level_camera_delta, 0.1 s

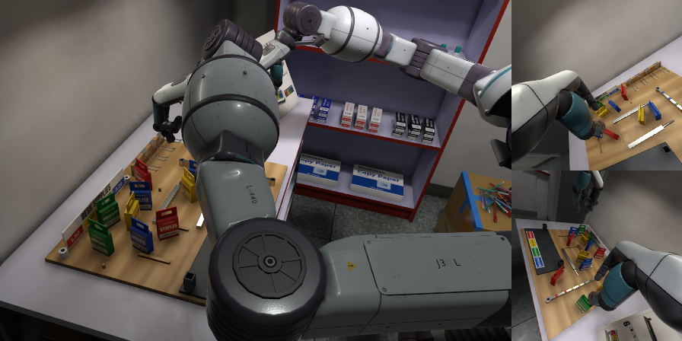R 52 524 1004, -1 99 -13, -90 -6 -43, 16, tips 21 33 153, 23 83 155, 9 55 93. L -128 483 737, 0 100 0, 97 0 -26, 15, tips 22 -33 153, 23 -83 155, 9 -54 93. Base. Camera 756, 5 60 80, 100 -8 0

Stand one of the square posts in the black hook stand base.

R492499484500494500501t500500500i500500500m500500500 L500500500500500500501t500500500i500500500m499500500 B500500500
